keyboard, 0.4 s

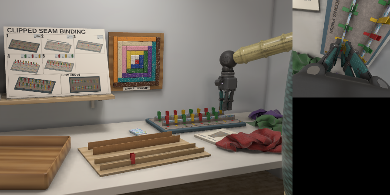R 397 329 1532, 0 100 0, -37 0 93, 11. Base. Camera 1200, 0 19 98, 100 -2 0

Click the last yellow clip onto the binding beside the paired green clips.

> f4 s1 x11
